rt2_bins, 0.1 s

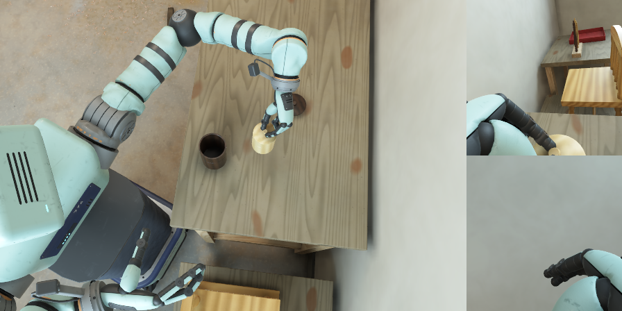R 409 62 1323, 6 100 -8, 100 -6 4, 81, tips 13 -10 103, 18 89 104, 3 90 105. L 418 411 1050, -28 -44 -85, -85 53 0, 2, tips 13 -29 104, 13 -49 105, 5 -37 53. Camera 503 84 1893, -14 26 -95, 88 48 0

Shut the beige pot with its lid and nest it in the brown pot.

0 128 128 128 128 128 128 0 128 128 128 128 128 128 128 128 128 115 121 137 128 128 117 254 128 128 128 128 128 128 128 128 128
